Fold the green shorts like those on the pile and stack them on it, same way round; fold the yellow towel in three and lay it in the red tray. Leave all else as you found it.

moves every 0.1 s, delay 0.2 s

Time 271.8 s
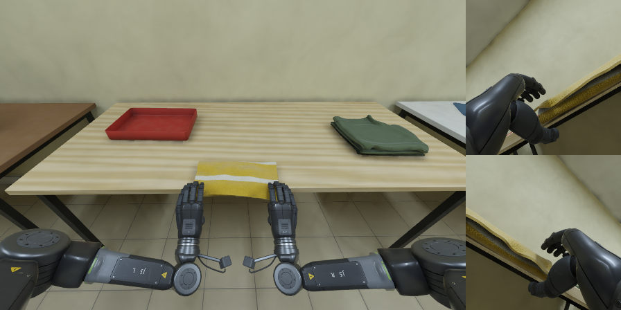C538 R532620345498527596500404527067t515507625i521589626m504589625r488588622l472589609e602594281 L474619344498527596500596473067t515494624i521412626m504413625r487413622l472411609e405593283 E500529

R499500510504500500500t500501500i500496500m500495500r500496500l500497500 L499500509504500500500t500496500i500502500r500503500l500503500
R500499508503500500500i500499500m499500500 L500499507503500500500t500490500i500506500m500503500
R500499505502500500500t500508499i500496500m500499500 L500498504503500499500t500498500i500503500
R500497502t500500499i500499500 L500495501t500494500i500504500m500503500
R499494500t500507499i500495499m500496499 L500493500t500503500i500499500m500501500
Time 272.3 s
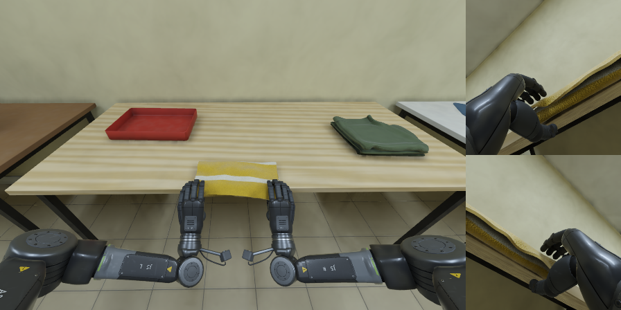C538 R532620350498520598500402520056t515512625i521583626m504584625r488582622l472584609e599595283 L474619348498520598500598480052t515485625i521418626m504418625r487417622l472416609e408594284 E500529

R500491499t500496500i500499500m500498500 L500491499i500499500
R500491499 L499491499e497493503
R500491498 L499492498499500500500
R500492498 L500493498
R500491497499500500500 L501493497499500500500
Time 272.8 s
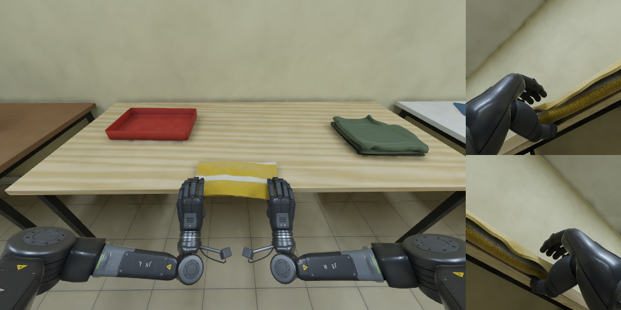C538 R532617350498519598500402519053t515513624i521581625m504582625r488582622l472584609e600594283 L474616349498519598501598481053t515487625i521419626m504419625r487418622l472416609e408593285 E500529

R500492496 L500493497
R500492496499500500500 L500493497499500500500
R500492497499500500500 L500493498
R500491497498500500500 L500492498498500500500
R500491497e502493502 L499492498
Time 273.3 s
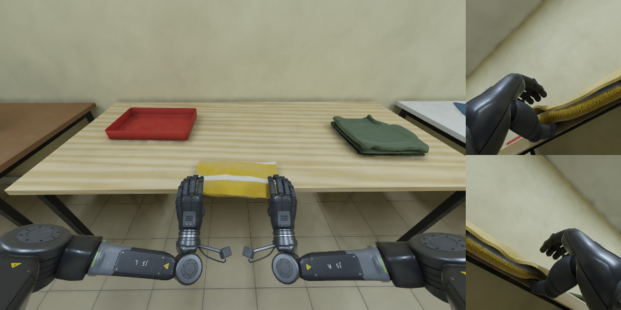C538 R532614349498521598500402521054t515512624i521581626m504582625r488582622l472584609e601592283 L474613347498521598501598479053t515487625i521419626m504419625r487418622l472416609e406591285 E500529

R500492498499500500500 L500492498498500500500
R500492499498500500500 L500493499
R500492500497500500500 L500493500498501500500
R500491500497500500500 L500492501497501500500
R500492501498500500500 L500492502497500500500
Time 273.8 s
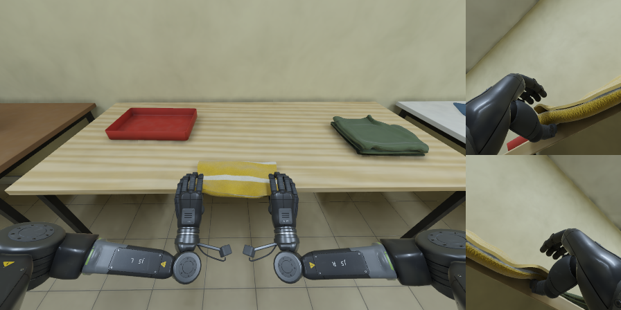C538 R532611348498524597500403524054t515512624i521581626m504582625r488582622l472584609e603589283 L474610347498524597501597476053t515487625i521419626m504419625r487418622l472416609e405589285 E500529

R500493502498500500500 L500493502497500500500
R500495502498500500500 L500496502
L500497501499500500500
R500498500
hold
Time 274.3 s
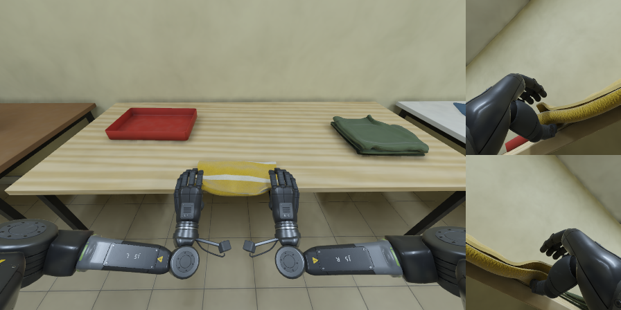C538 R532608349498528596500404528054t515512624i521581626m504582625r488582622l472584609e604587283 L474608349499529596500596471053t515487625i521419626m504419625r487418622l472416609e403587285 E500529

hold
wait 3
R500500501499500500500t500503500i500498500m500497500r500497500l500497500 L500500502499500500500t500498500i500503500m500502500r500503500l500503500
R500501502498500500500t500504500m500499500r500494500l500494500 L500501505t500496500i500502500m500501500r500507500l500507500e502496503
R500501503498500500500t500511499i500495499m500497499 L499501506498500500500t500498500m500502500r500502500l500502500
R500501503498500500500t500504500i500496500m500496500 L499501505498500500500t500495500i500505500m500505500r500505500l500505500
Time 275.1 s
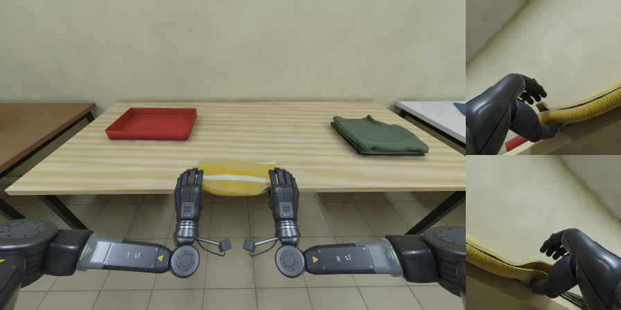C538 R532608350498529596500404529052t515513624i521580626m504581625r488580622l472582609e605587283 L474608349499530596500596470052t515487625i521420626m504420625r487419622l472417609e403587285 E500529

R500502503t500504500i500495500m500495500r500497500l500497500 L499502505498500500500r500504500l500504500
R500502503498500500500t500502501i500496501r500495500l500495500 L500502505498500500500t500496500i500506500m500505500r500505500
R500502502i500495500m500495500l500495500 L500501504t499496500i500506500m500505500r500505500l500504500
R500501501498500500500t500503500i500495500m500495500r500494500l500495500 L500501504498500500500t499496500i500506500m500505500r500505500l500505500
R500501501t500504500i500495500m500495500l500496500 L500501503t500496500i500505500m500505500r500505500l500505500
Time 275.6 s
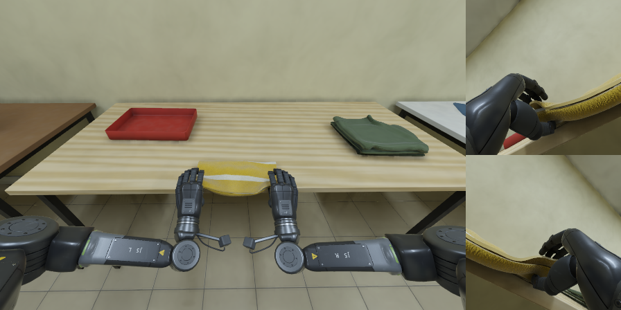C538 R532610352498533595500405533039t515521624i521574626m504575625r488573622l472575609e604587284 L474610352499533594501594467040t516480624i521426626m504426625r487426622l472424609e403586286 E500529

R500500500499500500500t500504500i500494500m500495500r500494500l500495500 L500501502499500500500t500496500i500506500m499505500r500505500l500505500
R500500500499500500500t500504500i500495500m500495500l500496500 L500501500499500500500t500495500m499505500r500504500l500504500
R499501499t499504500i500494500m500495500r500495500l500495500 L500501499t500495500i500506500m500505500r500505500l500505500
R500501499499500500500t499504500m500495500l500496500 L500500498499500500500t500495500m500505500r500504500l500504500
Rt500504500i500494500m500495500r500495500l500495500 L500500498t500495500i500505500m500505500r500505500l500505500
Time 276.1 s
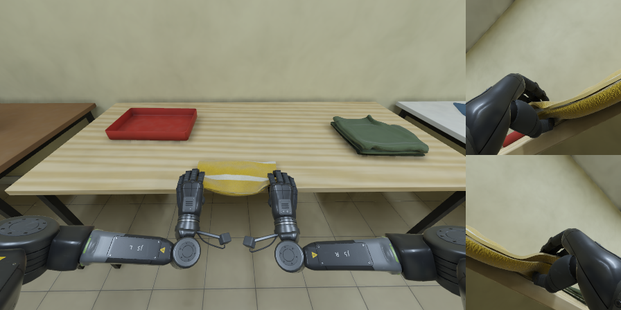C538 R532611352498535594500406535026t516526624i521566626m504567625r488566622l472568609e604587283 L474611354499535594501594465026t515475625i521435626m504434625r487433622l472432609e404585286 E500529

R500500498499500500500t500505500m500495500l500496500 L500500498499500500500t500495500m500505500r500504500l500504500
Rt500505500m500496500 Lt500495500
Rt500505500i500496500m500495500r500496500l500496500 Lt500494500i500505500m500505500r500505500l500505500
Rt500505500m500496500 Lt499494500
Rt500502499i500498499m500499500r500496500l501496500 Lt500491497i500506498m500503499r500507500l500507500
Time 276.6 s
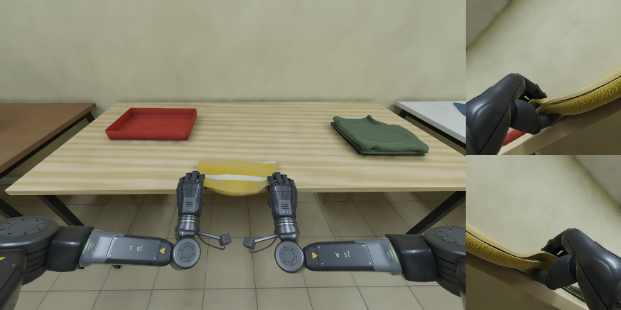C538 R532611352498536593500407536013t515532625i521559626m504560625r488560622l472562609e605587283 L474611353499536593501593464014t516469625i521440626m504440626r487440622l472438609e403586286 E500529

R500499499t501511497i500493498m500497499r500494500l501494500 L499499499t501482494i499511496m500506498r500507500l500507500
Rt502519494i500489496m500495498r500494500l500494500 Lt501481493i499512496m501506497r500507500l500506500
Rt502521493i499488496m500494498 Lt501481494m501507498
Rm500495498 Lt501478492i499513495
Rt502520493r500498499l500499500 Lm500506498
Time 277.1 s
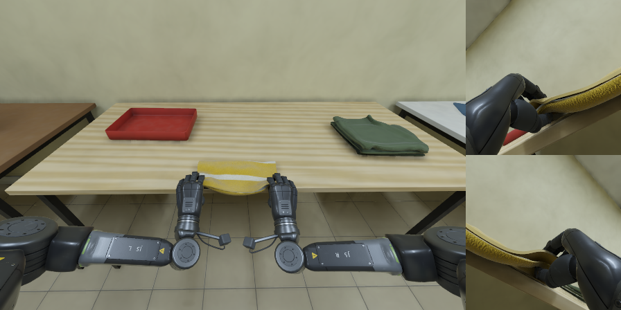C538 R532611352498536593500407536006t515535624i521556625m504557625r487553622l472554609e605587283 L474611353499536593501593464008t516466625i521443626m504443625r487449622l472447609e403586286 E500529

Ri500488496m500495498r500498499 Lt501477492m500506497
hold
Rt502520492m501494497r500498499l500499500
Rt502521492 Ll500501500
Ri498488495r500497500 L500499499i500514495
Rm500494498
hold
Lm500507497
hold
R500497500499500500500l501499500 L500497500499500500500
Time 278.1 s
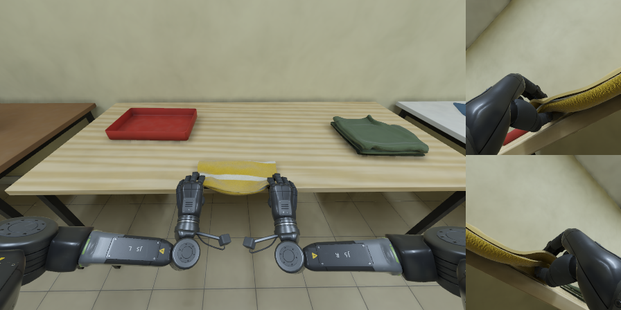C538 R532611352498536593500407536005t515536624i520555626m504556625r487551623l472552609e605587283 L474611353499536593501593464007t516465625i522443626m504444626r487450622l472449609e403586286 E500529

R500494501497500500500 L500494500497500500500
R500491502496500500500 L500490501496500500500
R500488502495500500500e504488503 L500488502495500500500
R500485503493500500500 L499486503493500500500
R501483505492500500500 L499483505492500500500e494482503
R501481506490500500500 L499481506490500500500
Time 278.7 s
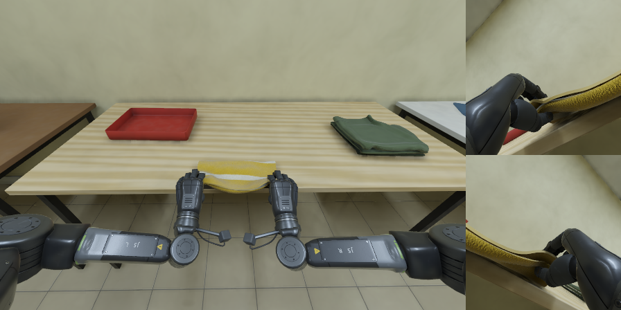C538 R532609353498541591500409541005t515536624i520555626m504556625r487551623l473551609e606584284 L474609354499541591501591459007t516465625i522443626m504444626r487450622l472449609e402583286 E500529

R501479507489500500500 L499479507489500500500t501477491
R500478508489500500500 L499478508489500500500
R500477510489500500500 L499477509489500500500
R500477510489500500500i500488496e502476505 L500477509489500500500
R501476510489500500500 L500477509488500500500e499476504
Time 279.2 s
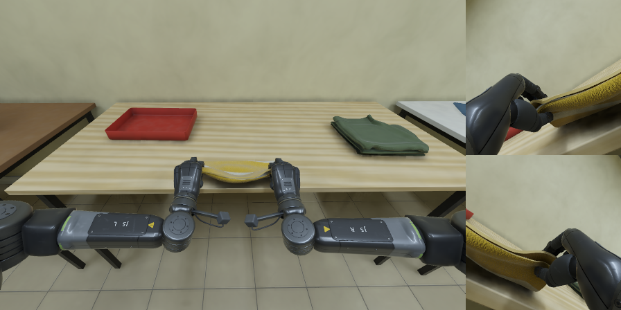C538 R532600356499556583500417556005t515536625i520555625m504556625r487551623l473551609e609576284 L473600357499556583501583444007t516466625i522444626m504444625r487451622l472449609e399574287 E500529

R500476510489500500500 L500476509488500500500e498474503
R500475510489500500500t502522492m500494498 L499474510489500500500e501474503
R500475510489500500500 L499475510489500500500
R500473511489500500500t502523491i499488495 L499474510489500500500
R501473512489500499500r501498499l500499500 L500473510489500500500
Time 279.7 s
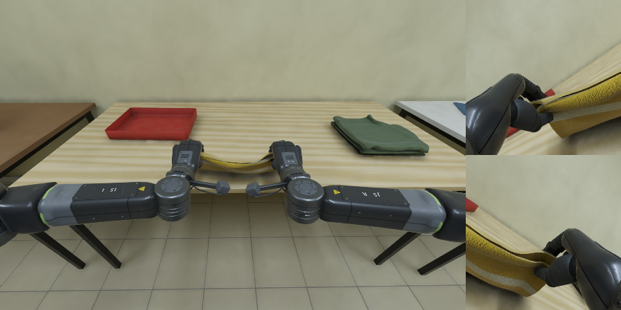C538 R533589362499572569499431572005t516535625i521554626m504555625r487550623l473551609e609561287 L473589362499572569501569428007t516466625i522444626m504445625r487451622l472449609e398560288 E500529

R500472511489500500500 L500472510490500500500
R501472510489500500500 L500472510490500500500
R500472509491500500500e494477503 L500472508490500500500e506477502
R500471507493500500500e493478503 L500471507492500500500e506478502
R500471506494500500500e493481502 L500471506494500500500e506481502
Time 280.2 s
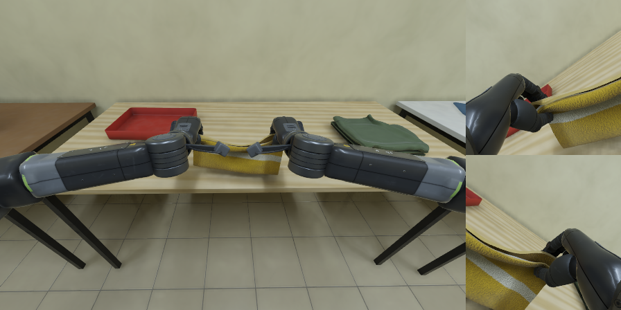C538 R533577366499583556499444583005t516535625i521554625m504555625r488550622l473550609e607553288 L473578367499583556501556417007t516466625i522445625m504445625r487451622l472449609e400552289 E500529

R500471506495500500500e493484502 L499471506495500500500e506485502
R500471506496500500500e493484502 L500471505496500500500e507484501
R500474504496500500500 L499474504496500500500e507485501
R501479503497500500500 L500479503497500500500
R500485502498500500500 L500485501498500500500
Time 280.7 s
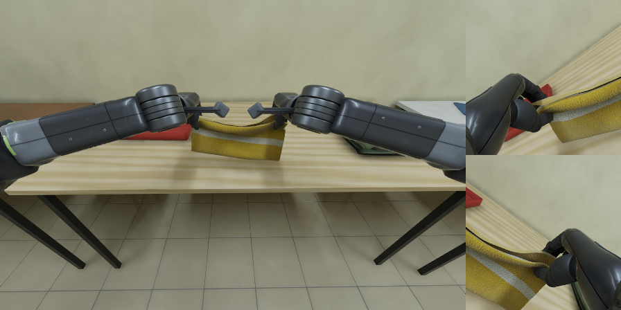C538 R533564370499588547499453588004t516534625i521553625m504555625r488550622l473550609e604543289 L473564370499589546501546411007t516466625i522445625m504445625r487451622l472449609e403543290 E500529

R500491501 L500491500
hold
hold
hold
hold
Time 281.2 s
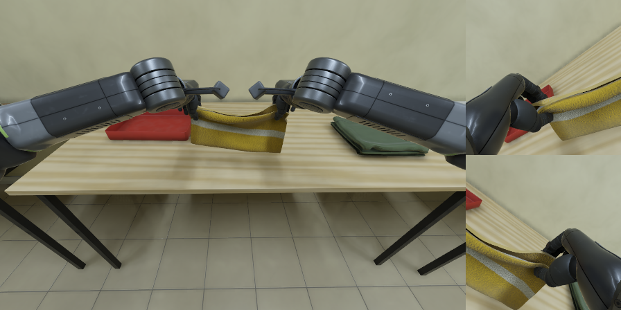C538 R533558371499590544499456590004t516534625i521553625m504555625r488550622l473550609e602540290 L473558371499590544501544410007t516466625i522445625m504445625r487451622l472449609e405539290 E500529

hold
hold
hold
hold
hold
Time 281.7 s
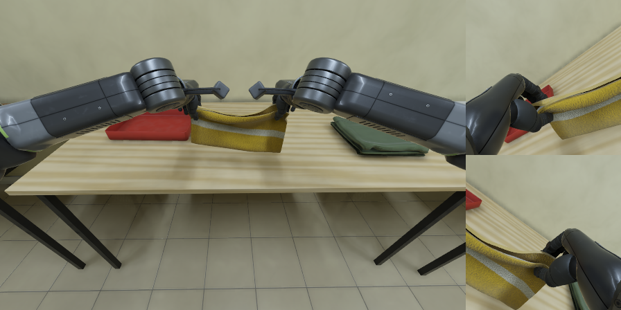C538 R533558371499590544499456590004t516534625i521553625m504555625r488550622l473550609e602540290 L473558371499590544501544410007t516466625i522445625m504445625r487451622l472449609e405539290 E500529

hold
hold
hold
B501501500
B504506500
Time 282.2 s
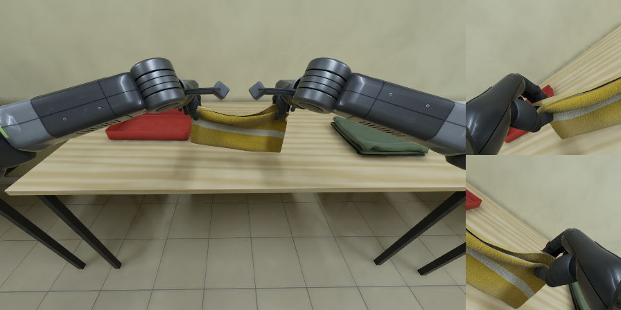C538 R533558371499590544499456590004t516534625i521553625m504555625r488550622l473550609e602540290 L473558371499590544501544410007t516466625i522445625m504445625r487451622l472449609e405539290 E500529

B510512500
B515518500
B520524500
B525530500
B529535500
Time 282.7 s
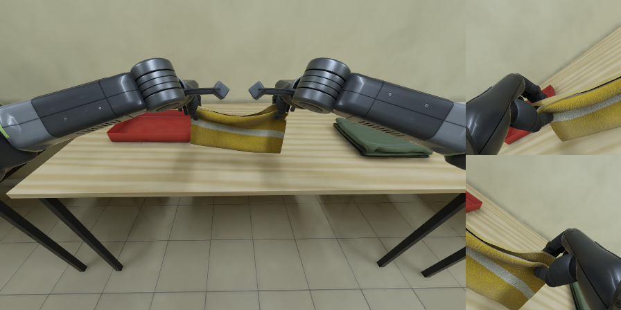C538 R532558372499590544499456590004t516534625i521553625m504555625r488550622l473550609e601540291 L473558372499590544501544410007t516466625i522445625m504445625r487451622l472449609e404540291 E500529

B532539500
B536543500
B539547499
B541550499
B543552500
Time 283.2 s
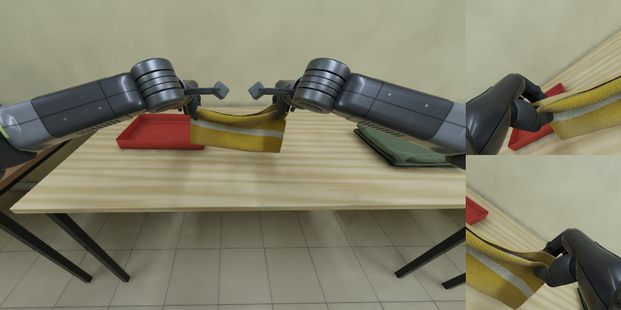C538 R533558372499590544499456590004t516534625i521553625m504555625r488550622l473550609e602540290 L473558372499590544501544410007t516466625i522445625m504445625r487451622l472449609e404539291 E500529

B545554500
B546555500
B545555500
B545555500
B544553500
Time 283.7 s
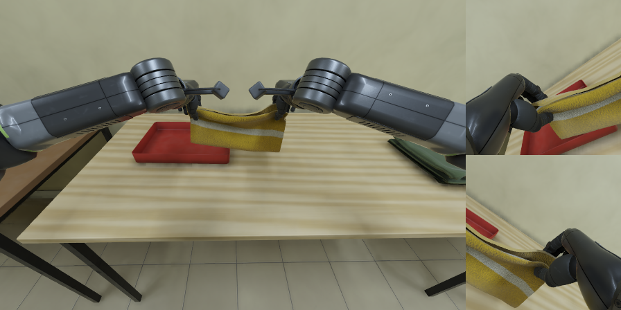C538 R533558372499590544499456590004t516534625i521553625m504555625r488550622l473550609e602540290 L473558371499590544501544410007t516466625i522445625m504445625r487451622l472449609e405539290 E500529

B542550500
B539547500
B537545499
B533540499
B529535500
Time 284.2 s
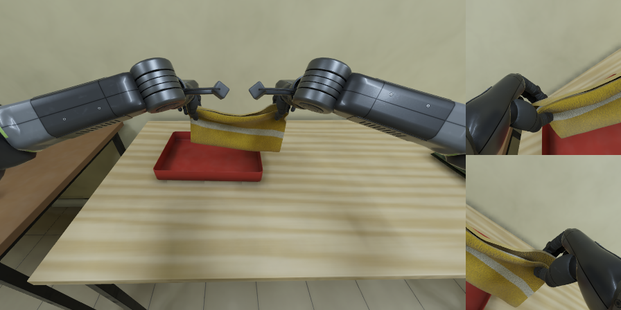C538 R533558371499590544499456590004t516534625i521553625m504555625r488550622l473550609e603540289 L473558371499590544501544410007t516466625i522445625m504445625r487451622l472449609e405539290 E500529

B525530500
B521526500
B516519500
B511513500
B506507500
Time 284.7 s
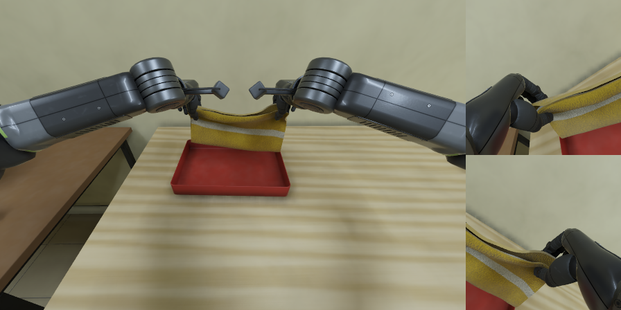C538 R533558371499590544499456590004t516534625i521553625m504555625r488550622l473550609e602540290 L473558371500590544502544410007t516466625i522445625m504445625r487451622l472449609e404539290 E500529

hold
hold
hold
hold
L499500501499500500500
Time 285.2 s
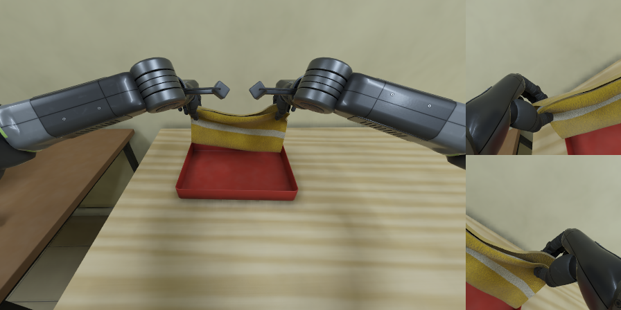C538 R533558371499590544499456590004t516534625i521553625m504555625r488550622l473550609e602540289 L473558371499590544501544410007t516466625i522445625m504445625r487451622l472449609e405539290 E500529

hold
hold
L500498498
hold
hold
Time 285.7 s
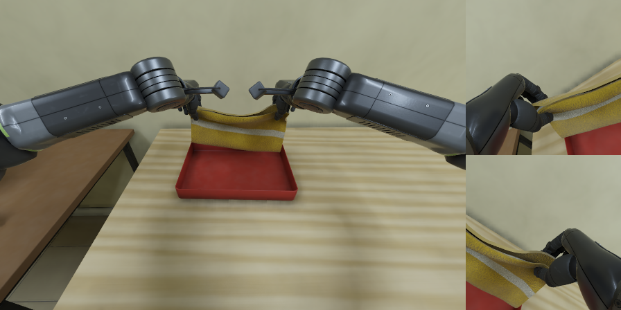C538 R533558371499590544499456590004t516534625i521553625m504555625r488550622l473550609e602540289 L473558371499590543501543410007t516466625i522445625m504445625r487451622l472449609e405539290 E500529

hold
hold
hold
hold
R500500501 L500500500
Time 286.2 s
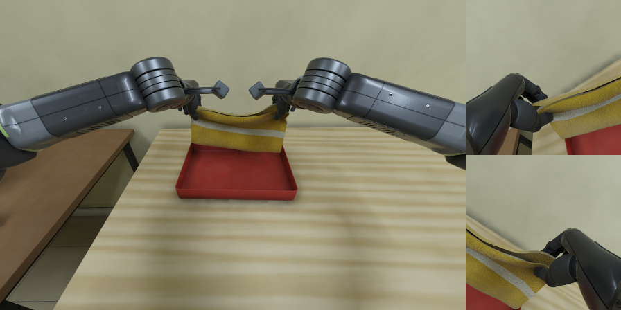C538 R533558371499590544499456590004t516534625i521553625m504555625r488550622l473550609e602540290 L473558371499590543501543410007t516466625i522445625m504445625r487451622l472449609e405539290 E500529

R499501504501500500500 L500502503501500500500
R499503510502500500500 L500505507502500500500
R499505514503500500500 L499508511503500500500
R499508518503500500500 L499510514503500500500
R498509519504500500500 L499513515504500500500
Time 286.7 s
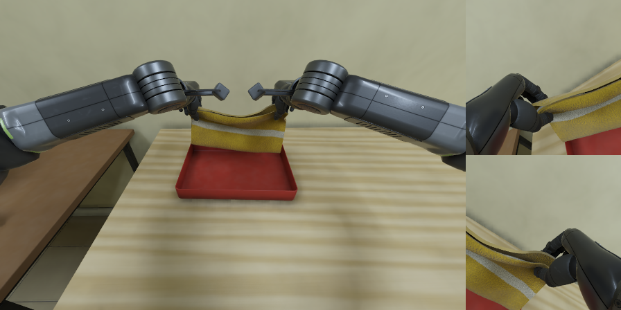C538 R532559374499589545499455589004t516534625i521553625m504555625r488550622l473550609e601541290 L473559373499590544501544410007t516466625i522445625m504445625r487451622l472449609e405540291 E500529

R499510519504500500500 L499513515504500500500
R499510518504500500500 L499514514505500500500
R499511516504500500500 L500514513504500500500
R499512515504500500500e493508505 L499516513504500500500
R500514516504500500500e493508505 L500516513504500500500
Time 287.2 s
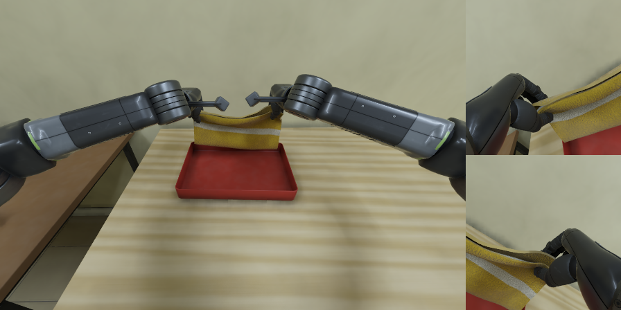C538 R532564383499587550499450587004t516535625i521554625m504555625r488550622l473550609e598545293 L473566381499587550501550413007t516466625i522445625m504445625r487451622l472449609e406546292 E500529

R500514516504500500500 L500517513503500500500
R500516514503500500500 L500518513503500500500
R500515512503500500500 L500518512503500500500e505510503
R500515509503500500500 L500517508503500500500
R500515505503500500500 L500516504503500500500
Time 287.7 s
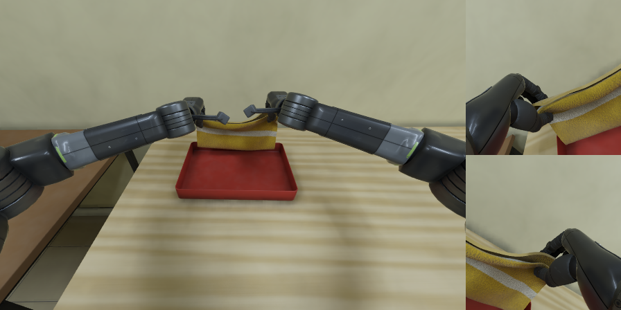C538 R532571392499583555499445583004t516535625i521554625m504555625r488550622l473550609e595550295 L472575388499584555501555416007t516466625i522444626m504445625r487451622l472449609e409552294 E500529

R500514501503500500500 L500515501503500500500
R500513498503500500500 L500514498503500499500
R500512495503500500500 L500512496503500500500
R500512493503500500500 L499512494503500500500
R500511492 L499510494503500500500
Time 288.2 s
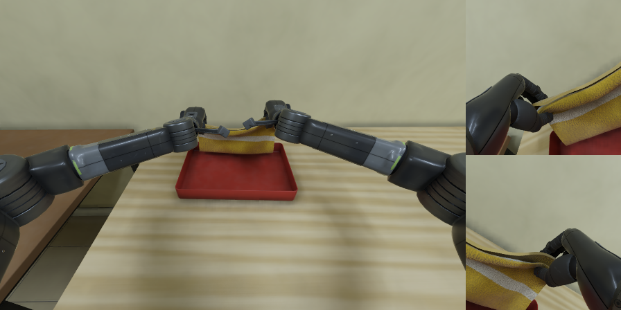C538 R532579395499581559498441581004t516535625i521554625m504555625r488550622l473550609e595556296 L473583391499581559501559419006t516466625i522444626m504445625r487451622l472449609e409557295 E500529

R501511491502500500500e504506498 L499510493
R500510489502500500500 L501509492502500500500
R500511488502500500500 L500509491
R500511486 L500508489502500500500e497504498
R501510485502500500500 L500507489r500501500
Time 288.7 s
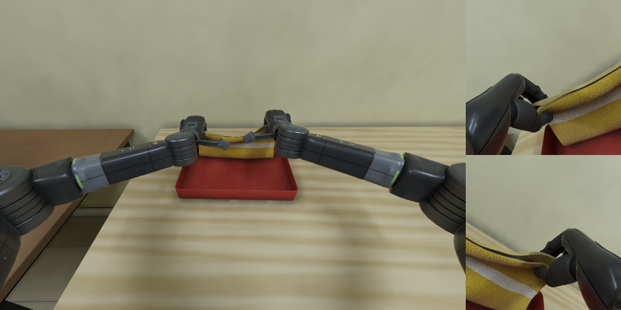C538 R532585391499578562498438578004t516535625i521554625m504555625r488550622l473550609e597560294 L472589388499578562501562422006t516466625i522444626m504445625r487451622l472449609e407562294 E500529

R500509484 L500506488502500500500
R500509484502500500500 L500507488
R500508485 L500507488502500500500
R500509485501500500500 L500507488
R500508485501500500500 L500506489
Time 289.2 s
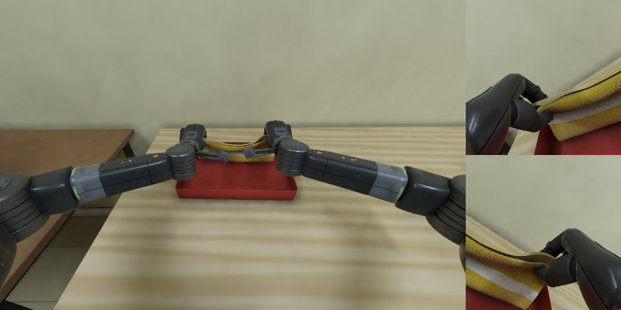C538 R532591385499576565498435576004t516535625i521554626m504555625r488550622l473550609e601564292 L472593383499576565502565424006t516466625i522444626m504445625r487451622l472449609e405565292 E500529

R500509485e504504497 L499507489
R500508486 L500507489
R499507486 L500507489
R500508486 L500506489
R500508486 L500506489
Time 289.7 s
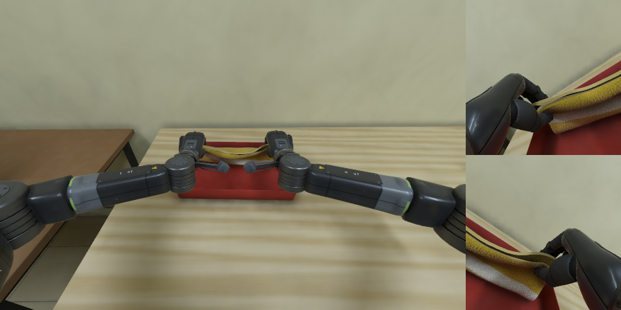C538 R532595378499575566499434575004t516535625i521554626m504555625r488550622l473550609e603567290 L472597378499576566502566424006t516466625i522444626m504445625r487451622l472449609e403568291 E500529

R500508486 L500506489e498502498
R500507487 L500506489e498501498
R500507486 L500505489
R500507486 L500506489
R500507487 L500505490
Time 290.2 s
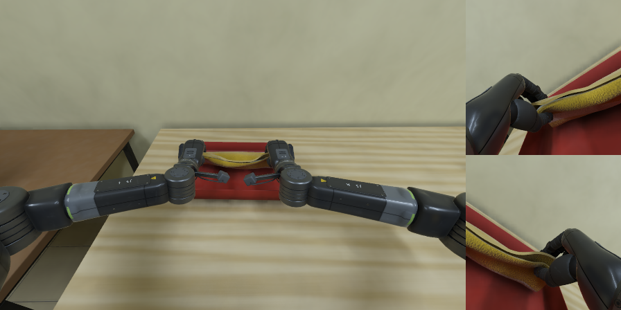C538 R532600371499575566499434575004t516535625i521554626m504555625r488550622l473550609e605570288 L473601373499576566502566425006t516466625i522444626m504445625r487451622l472449609e402570289 E500529

R500504490 L500505491
R500503492 L500503493
R500502495 L500501495
R500500497
R500499498
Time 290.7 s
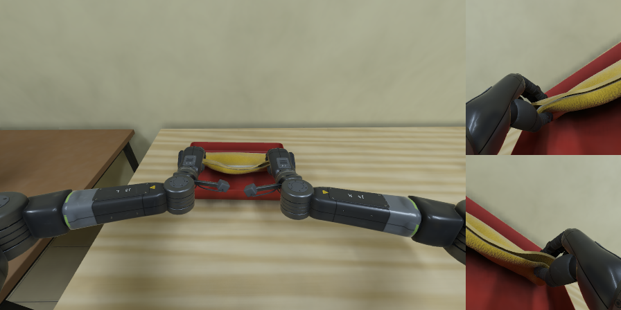C538 R532603366499575566499434575004t516535625i521554626m504555625r488550622l473550609e607573287 L473604369499576565501566424006t516466625i522444626m504445625r487451622l472449609e401572288 E500529

hold
hold
R500499499 L500500499
R500500498499500500500 L500501498
R500502497498500500500 L500502497
R500503497497500500500e499496502 L500503496499500500500
